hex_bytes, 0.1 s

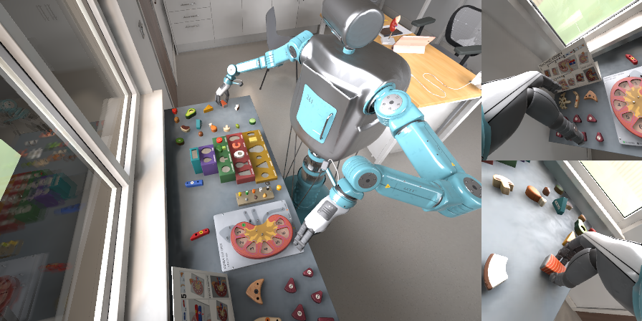R -157 1009 1277, 0 100 0, -87 0 -49, 26, tips 15 25 125, 24 66 126, 7 64 126. L 176 658 253, 0 100 0, 74 0 68, 96, tips 15 12 123, 21 -106 124, 4 -106 125. Base. Camera 1032, -3 79 61, 100 4 0

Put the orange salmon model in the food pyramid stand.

8008027F1800800800E7380D8337ED7FE7E87F18007F27F5800800800800800800000800800800800800800800800800800800800
